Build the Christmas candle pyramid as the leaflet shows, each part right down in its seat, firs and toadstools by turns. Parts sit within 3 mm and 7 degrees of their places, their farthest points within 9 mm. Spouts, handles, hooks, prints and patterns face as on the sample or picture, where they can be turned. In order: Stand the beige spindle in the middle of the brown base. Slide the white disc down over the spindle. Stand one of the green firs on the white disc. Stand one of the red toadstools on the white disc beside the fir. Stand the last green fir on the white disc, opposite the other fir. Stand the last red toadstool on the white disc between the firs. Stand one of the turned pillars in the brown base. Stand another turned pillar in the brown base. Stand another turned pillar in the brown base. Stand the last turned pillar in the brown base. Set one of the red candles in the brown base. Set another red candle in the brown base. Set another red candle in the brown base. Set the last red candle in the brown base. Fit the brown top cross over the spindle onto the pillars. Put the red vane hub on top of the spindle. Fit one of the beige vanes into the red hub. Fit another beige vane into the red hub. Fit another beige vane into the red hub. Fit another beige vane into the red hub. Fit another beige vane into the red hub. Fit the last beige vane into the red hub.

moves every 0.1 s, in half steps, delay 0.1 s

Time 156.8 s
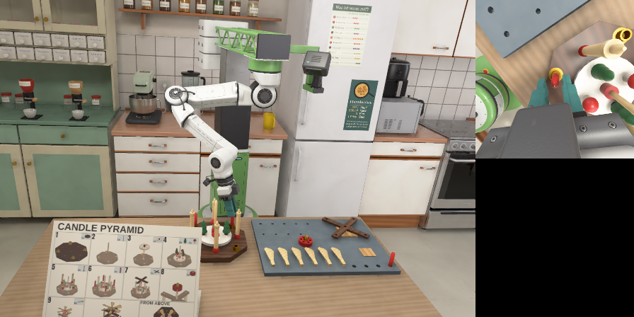C521 R512681573526596492474499404025e446579631

R544462477500506500500
R570482461502508499500
R587492451502510499500
R596496446500514500500
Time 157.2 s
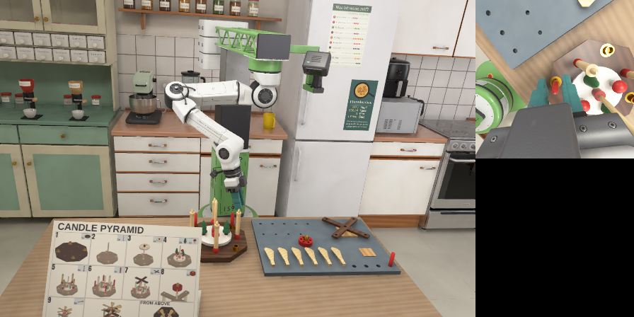C521 R521674568526596491470500405025e447581624

R599498447500514500500
R600498449500514500500
R601498451500514500500
R603498454498512501500e567538408
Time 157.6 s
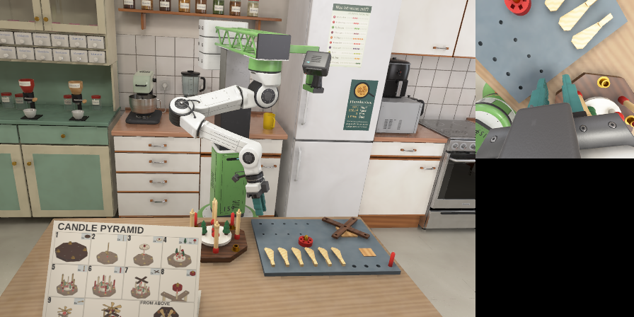C521 R545674555524596489459500409025e460595599

R601498455498512501500
R602496457500514500500
R603498458500514500500
R604498460500514500500
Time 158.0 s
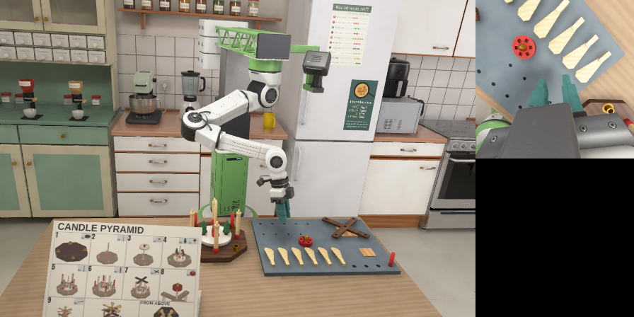C521 R567673546523597487450500413025e477602581

R604498460500514500500e592518432
R605498462499514498500
R605498466499514498500
R606496468498514501500
